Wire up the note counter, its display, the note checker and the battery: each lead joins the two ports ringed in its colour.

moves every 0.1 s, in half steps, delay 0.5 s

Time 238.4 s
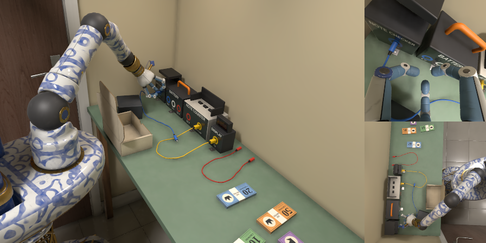C531 R486662581561577517538490408026t500479632i518511633m482510632e433566506

R524504434492540504500
R520506434492538504500
R519506431492538504500
R519508431492538504500
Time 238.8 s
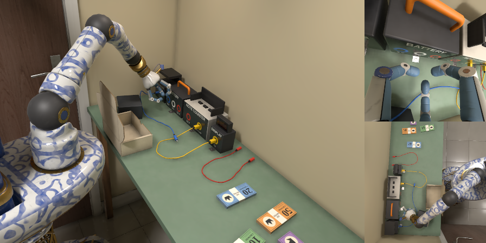C531 R493663567560580496512486402026t500479632i518511633m482510632e437567505

R519508431494540506500
R521508432494540506500
R521508432494538506500
R519510431495538504500
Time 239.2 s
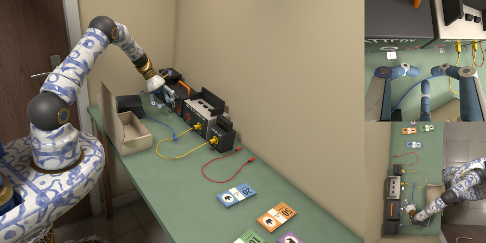C531 R497664554555581478488482402026t500479632i518511633m482510632e439568504

R518512433497538505500
R519518438498536506500e542514487
R516524446498534506500e546520485
R513534463498526503500e537526491
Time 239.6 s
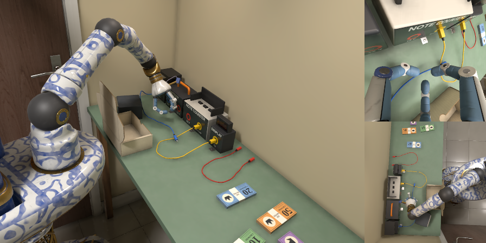C531 R500666540543581461462477410026t500479632i518511633m482510632e445569503

R507538478498516503500e528530497
R501528491e517520499
hold
hold
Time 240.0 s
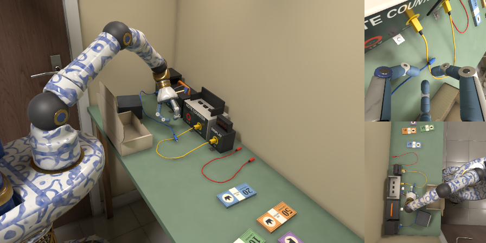C531 R504670525526582449439473426026t500479632i518511633m482510632e454572499

hold
R503508488
R506516473502498501500
R505522470
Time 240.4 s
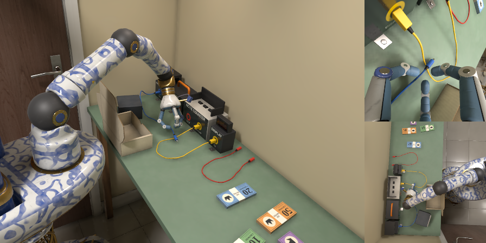C531 R505675522521582446434471431026t500479632i518511633m482510632e458576499

R503524478502498501500
R503524485
R504520491
R502510497
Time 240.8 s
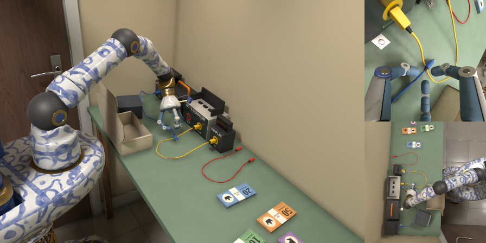C531 R505677520521582446434471430026t500479632i518511633m482510632e458576498

hold
hold
Rt500504500i495497500m504498500
hold
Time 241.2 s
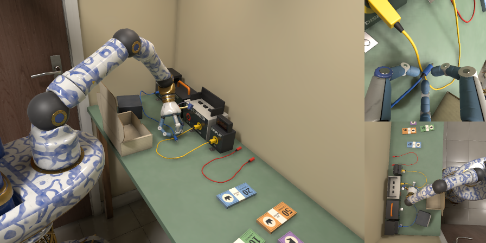C531 R506681516521582447435471429026t500479632i518511633m482510632e460575497

Rt500504500m504498500
Rt500504500i495497499m504497500
Ri495497499m504497500
Rt500504500i496497500m504497500
Rt500504500i496498500m504498500
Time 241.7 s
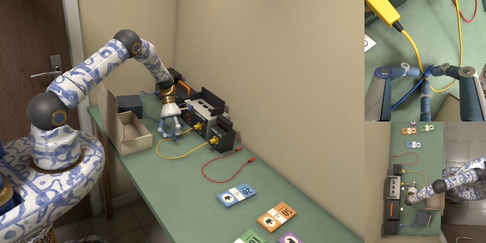C531 R506682515521582447435472429024t500480632i518510633m483510632e460576497

Rt500504500i496498500m505498500
Rt500501499i497499498m503498498
Rt500506495i491495492m510494491
Rt500510491i486492487m515491485
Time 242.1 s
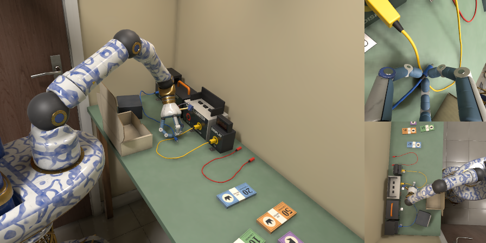C531 R506682515521582447435472429011t500485632i511506632m488506633e460576497

Rt500508494i490494493m512493490
R500498500t500508495i492496495m512493491
R500496500
R500486500t500509495i491496495m513492490
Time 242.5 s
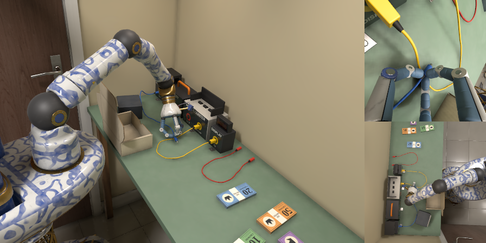C531 R506682516521582447435472429008t500487633i509505633m490506634e460576497

R500474500t500509494i491495494m513492489
R500464500t500510494i490495494m514492489
R499456497t500510493i489495493m514491488
R498464499i489495492m515491487
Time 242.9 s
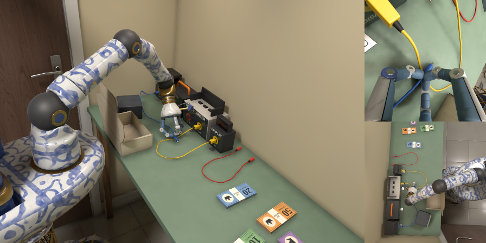C531 R506682516521582447435472429001t500489632i505502629m492505632e460576497

R500480500t500511492i488494492
hold
R500500500t500512492i488494491m516490486
hold
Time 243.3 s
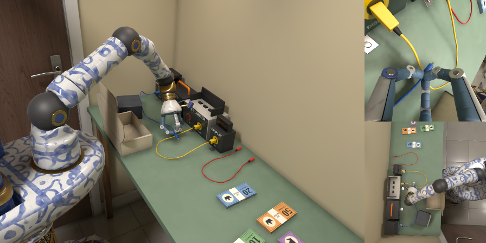C531 R506678516522582448435472429001t500489632i505502629m492505633e460573496

hold
R497492515498492499500t500512491i487493490m517490485
R495482533498484499500
R492474552498476499500
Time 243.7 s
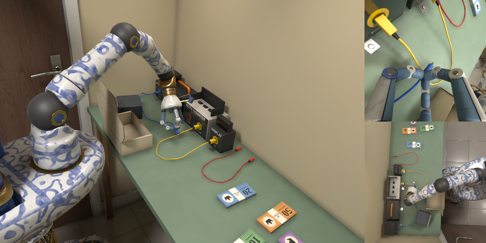C531 R506673515521582448435472429001t500489633i504502630m492505633e459570494

R494470561497470498500t500513490i486493489m518489484
R490470566498464496500
R490470566498462496500t500514490i486492488m518489483
R489472564498462496500t500514489m519489482
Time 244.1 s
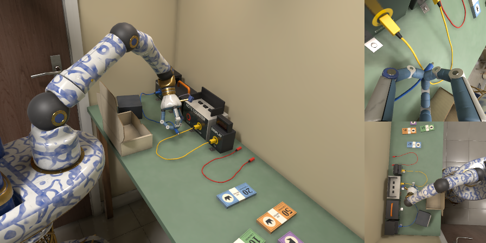C531 R505671519525582448439471426001t500489633i504502630m492505634e457570495

R487474563498462496500i485492487
R485478559499462494500
R482482557501462496500
R480488556501462496500
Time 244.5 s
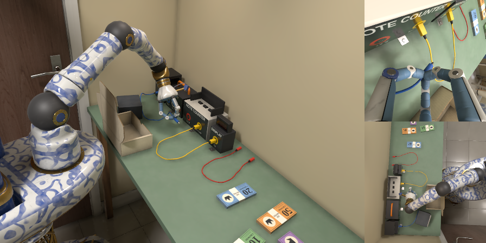C531 R504665532538580454458471414000t500489633i504502630m492505634e452569499

R479490553499462494500
R476492551499462494500
R474496550499462494500e471490507
R472502546499462494500e472490506
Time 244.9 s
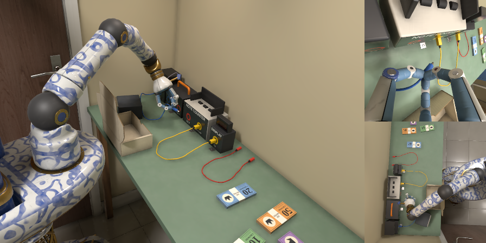C531 R502661544550579464479470407000t500490633i504502630m492505634e448569500

R471504543498462496500e476490503
R471506541499462497500
R471508541499462497500
R472512539499462497500
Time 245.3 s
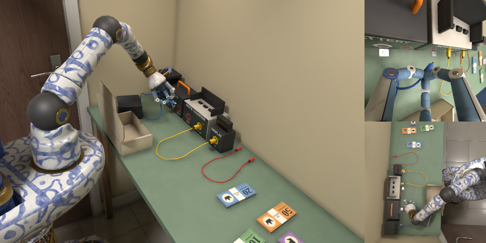C531 R498659555560577478504470405000t500490633i504502630m492505634e443567502

R474514536499462497500
R477516535501462496500
R478518533501462496500
R481522533499462497500
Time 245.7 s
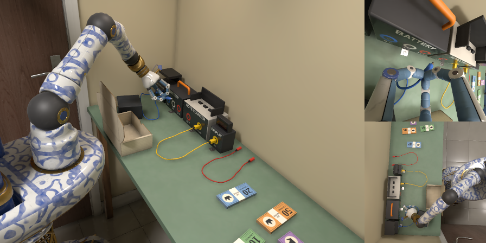C531 R492660565566575495529468410000t500490633i504502630m492505634e438565503

R486524529499464497500
R492528523501466498500
R498528518501470498500
R504530512501480498500
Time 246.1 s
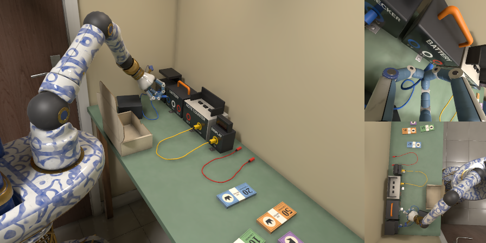C531 R487663573567573513551466421000t500490633i504502630m492505634e436564504

R507530507503488499500
R505522503
hold
hold
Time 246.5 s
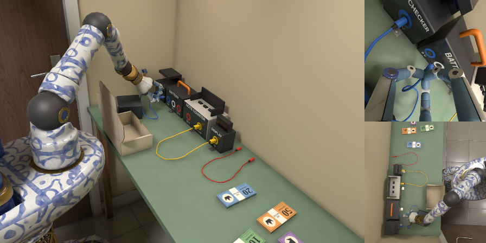C531 R484669580563571531570465438000t500490633i504502630m492505634e435566505

R500498500
R502498501
R510500507499502502500
R517502511498504503500
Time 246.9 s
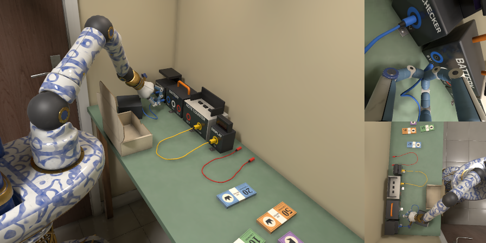C531 R485674581561571535574465442000t500490633i504502630m492505634e435568506

R517502511
R512500508
R510498507
R510500507
R512500508
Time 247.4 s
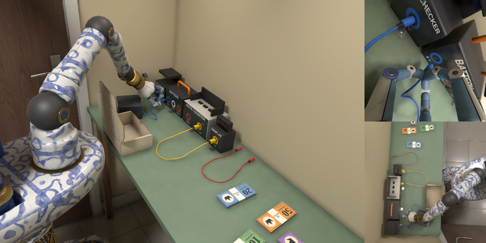C531 R486674582561571534573466441000t500490633i504502630m492505634e436569506

R513500509
R513500506
hold
hold
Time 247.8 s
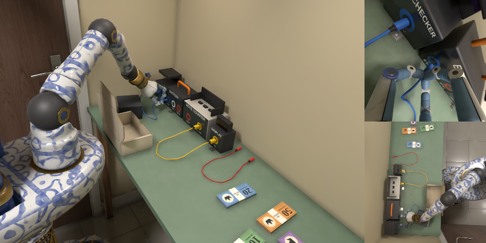C531 R489674584561572533573466441000t500489633i504502630m492505634e438571507

R513498506
R518498509
R522500510
R524500511
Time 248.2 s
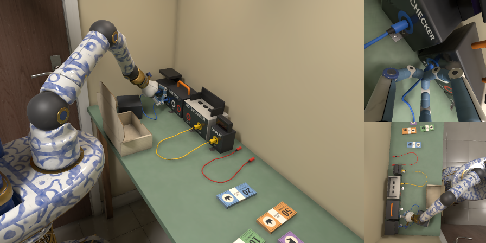C531 R490674585560572533573466441000t500489633i504502630m492505634e439572507

R524500511
R526498512
R526498512
hold
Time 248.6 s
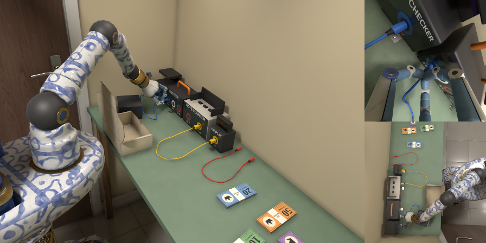C531 R491674586560572533573466441001t500489633i504501630m491505634e440573507

R514500507
R508500503
R507500500
R509500501
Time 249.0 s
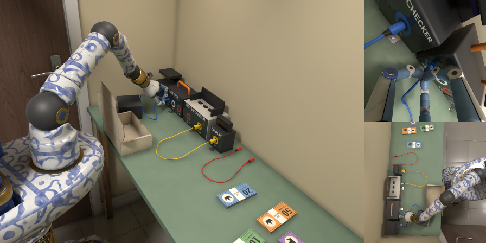C531 R491674586560573533574466441001t500489633i503501629m490504633e440573507

hold
hold
R507500500
R504500501i487493489
Rt500510492i492496493m515492488
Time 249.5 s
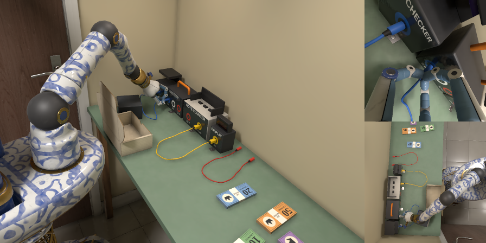C531 R491674586560572534573466441001t500489633i503501629m490504633e440572507

Rt500502497i503502499m504499495
Rt500495500i511506503m496503499
Rt500494500i511507503m495504499
Rt500494501m494504501
Rt500498500m497502501
Ri504503502
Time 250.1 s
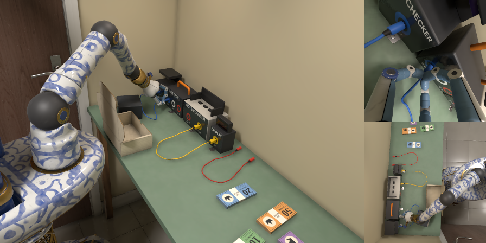C531 R491674586561572533573466441001t500489633i504502630m491505633e440572507

Ri505503502
hold
Ri505503503
R503498499i505503503
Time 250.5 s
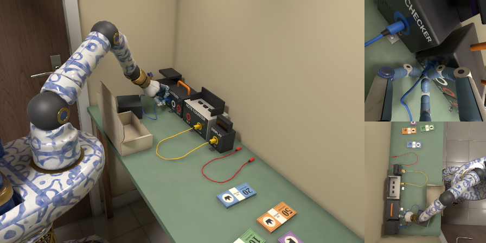C531 R491674586561572533573466441015t500483633i511507631m486508632e440573507

Ri506503503
R501496498t500497500i509504503m498501500
R491480492t500496500i511506503m496502500
R483462482i511506503m497502500
R487452458499498502500i508505502
R501452433496496502500i499500499
R524460413495496504500i496498498
R544472404496496507500i495497498
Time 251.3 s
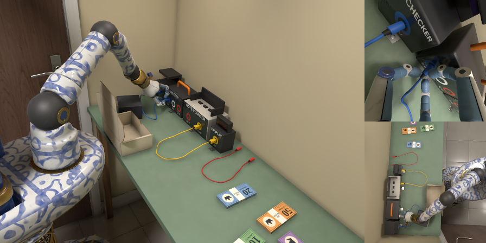C531 R491674585561572534573466441018t500483632i513508632m485509633e440572507

R555484402495496508500
R559492403493496510500
R560494405493496510500
R563496405493496510500
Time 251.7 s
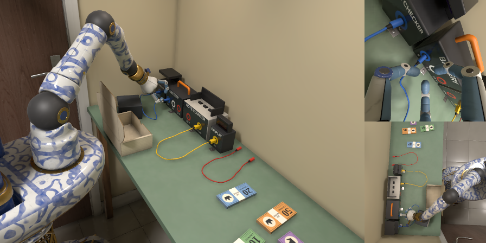C531 R489665578560572534574466442030t500479632i523514635m482511633e438561500

R561498404493496510500
R559500403495496508500
R558500401496496507500
R557502403496496507500
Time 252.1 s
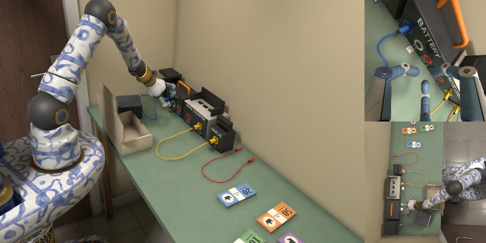C531 R499661558555576534578468446026t500479632i519511633m482511633e442551489

R557502403496496507500
R555504402497496505500
R555504402499496502500
R556504400500496500500
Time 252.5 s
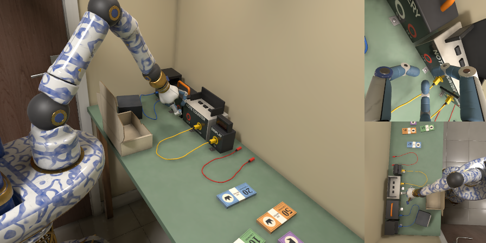C531 R513660535548582532582471450026t500479632i519511633m482511633e450545475

R559504403500496500500
R563506408501494498500
R570508415
R578508422502496497500
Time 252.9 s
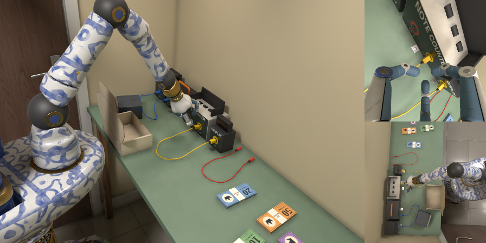C531 R523661518544584531584473453026t500479632i519511633m482511633e456544466

R588510436502494497500
R597514447502494497500
R602518464502496497500
R605522475501496496500
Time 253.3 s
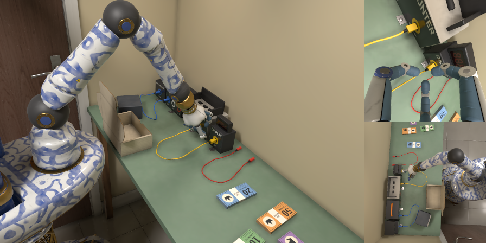C531 R537662495543584533586473456026t500479632i519511633m482511633e468547444

R598528483
R588534486498498499500e544572524
R562542493e537566517
R537544498501500498500e529554507
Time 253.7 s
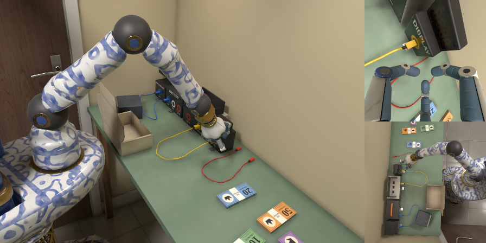C531 R554664483543583536587472459026t500479632i519511633m482511633e475553439

R514530500501500498500
hold
hold
hold
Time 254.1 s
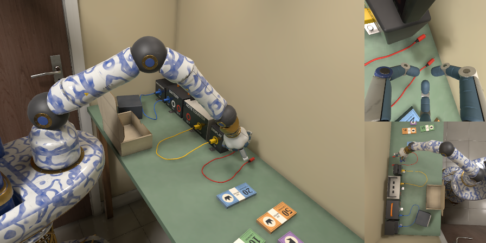C531 R574670479543582537588472461026t500479632i519511633m482511633e485567442

R511512509
R520524518
R522530521
R517528518
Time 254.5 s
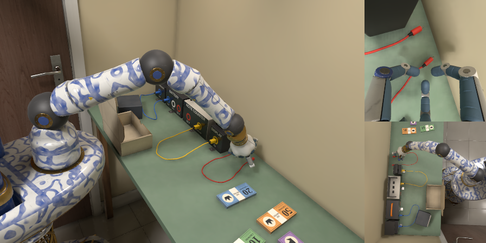C531 R579676478543582537588471462026t500479632i519511633m482511633e489574443

R512526510501502498500
R507520504
R503510502
hold
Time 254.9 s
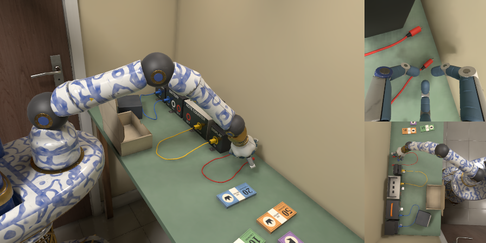C531 R581679480543582537588471462026t500479632i519511633m482511633e490578445

Rt500499501
Rt500504501i496497500m504497500
hold
Rt500505500i496498500m504497500
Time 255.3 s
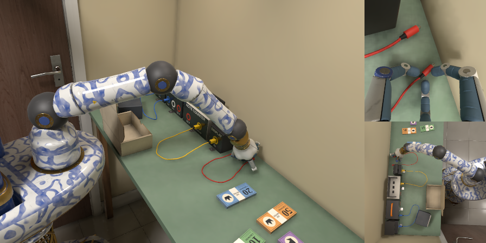C531 R583684483544582537587471461026t500479632i519511633m482511633e492583446

Rt500504500i495498500m504497500
R500506500t500504500i495498500m504497500
Rt500504500i495497500m504497500
Rt500504500i495497500m504497500
Rt500504500i500499500m504497500
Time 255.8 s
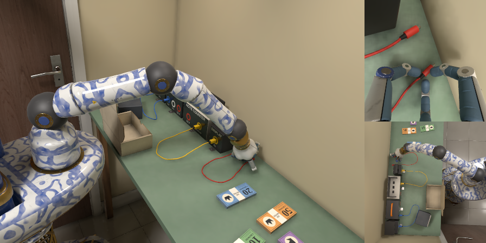C531 R583684483543582537588471461020t500482633i516509633m485509633e492584447

Rt500502498i496498497m504498497
Rt500503497i494497496m505497495
R502502501
R499500502i497498499
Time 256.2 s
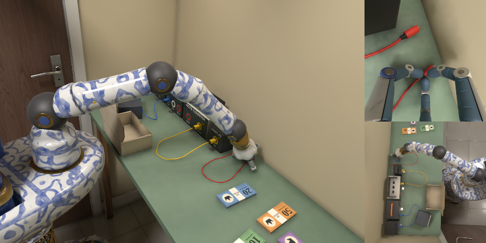C531 R583684483544582537587471461010t500487632i512507633m490507633e492584447

R499490502
R500476500t500503498
R500464500m505496496
R500456500t500504498i496498498m506496496
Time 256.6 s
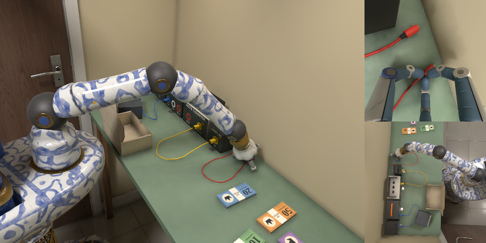C531 R583684483544582537587471461007t500488632i510506631m491506633e492584446

R500464500t500505497i495497497m507495495
R500480500i494497497
Rt500506497m508494494
R500498500t500507496i495498497m509494493
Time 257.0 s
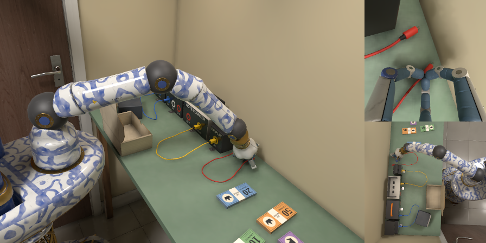C531 R584681483544582537587471461005t500489632i508505630m492506632e491581447

Ri494497496m510493492
R494488494t500508495i493496496m511492492
R485472486i493496495m512492491
R475450476500502500500t500509494i492496494m512491490
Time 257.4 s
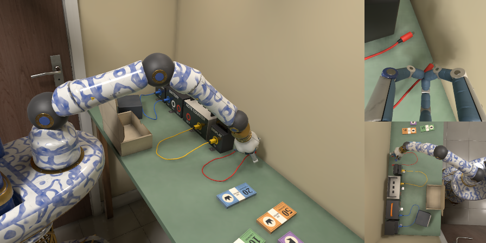C531 R583675483544582537587471461002t500489632i506503629m492506632e490578447

R465432470500504500500t500510493i491495493m513491489
R458420463499506502500m514490488
R454412458501506503500t500511492i490494492m515490487
R452410456501506503500t500512492i489494492
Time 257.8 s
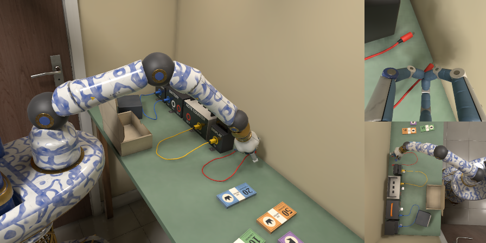C531 R583674482544582537587471461001t500490632i505503630m492506633e489575446

R453408455499506502500i488494491m516489486
R452408456499506502500t500513491i488493490m517489485
R449408457499506502500t500513490i487493489m518488484
R448410456501506503500t500514489i486492488m518488482
